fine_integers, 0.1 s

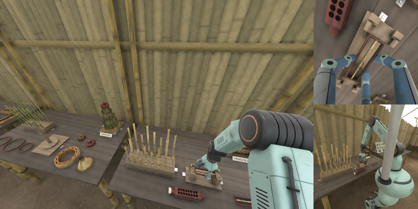R 450 -29 93, 1 0 -100, 100 -1 1, 47, tips 0 -35 147, 25 16 146, -25 16 146. Base. Head 11 34. Camera 57 227 854, 82 16 -56, 19 -98 0
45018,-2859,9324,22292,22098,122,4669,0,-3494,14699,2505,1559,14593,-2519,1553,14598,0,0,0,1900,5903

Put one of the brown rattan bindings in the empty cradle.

45030,-2867,8325,22205,22013,159,3123,0,-2593,14458,2577,994,14540,-2593,988,14545,-22,-8,-2,1900,5903
